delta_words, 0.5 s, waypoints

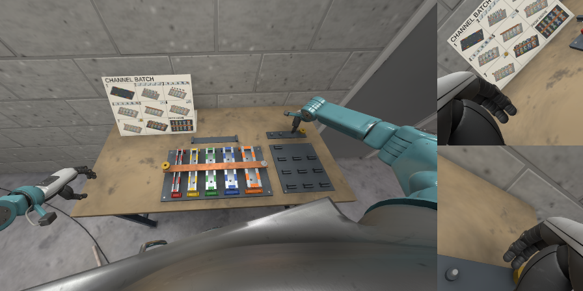R 393 571 512, 0 100 -7, 46 6 89, 47, tips 15 16 124, 21 78 126, 5 78 125. L -461 501 178, 0 99 14, -1 14 -99, 50, tips 15 -14 124, 21 -79 125, 4 -79 125. Base. Head -15 55. Camera 638, 0 82 57, 100 0 0

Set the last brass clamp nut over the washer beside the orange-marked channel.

R right 75 down 23 away 27 tipaway 4 ccw 5 open 1t500500500i500500500m500500500 L up 1 open 1t500500500i500500500m500500500 B500500500
